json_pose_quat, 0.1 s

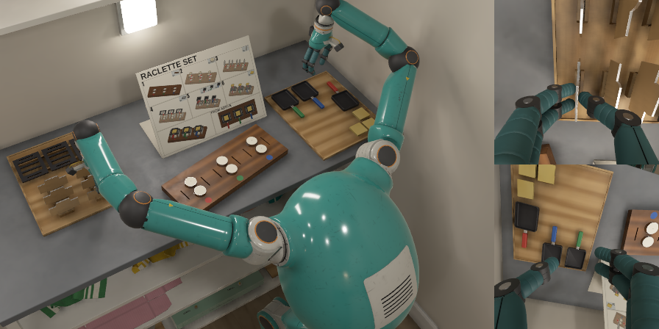R 468 -333 254, 1 0 -100, -14 99 0, 46, tips 0 -32 145, 12 31 146, -12 31 147. L 602 431 74, 0 -1 -100, 99 -14 0, 2, tips 0 11 146, 12 -9 147, -12 -9 147. Base. Camera -459 797 1431, 48 -44 -76, -64 -77 4
{"right": {"position": [0.468, -0.333, 0.254], "rotation": [0.003, -0.072, 0.997, 0.002], "gripper": 0.046, "thumb": [0.000, -0.032, 0.145], "index": [0.012, 0.031, 0.146], "middle": [-0.012, 0.031, 0.147]}, "left": {"position": [0.602, 0.431, 0.074], "rotation": [0.003, 0.754, 0.657, 0.000], "gripper": 0.002, "thumb": [0.000, 0.011, 0.146], "index": [0.012, -0.009, 0.147], "middle": [-0.012, -0.009, 0.147]}, "base": [0.000, 0.000, 0.000]}

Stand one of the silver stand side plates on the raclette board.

{"right": {"gripper": 0.047}, "left": {"gripper": 0.000, "thumb": [0.000, 0.007, 0.145], "index": [0.012, -0.004, 0.147], "middle": [-0.012, -0.004, 0.147]}}
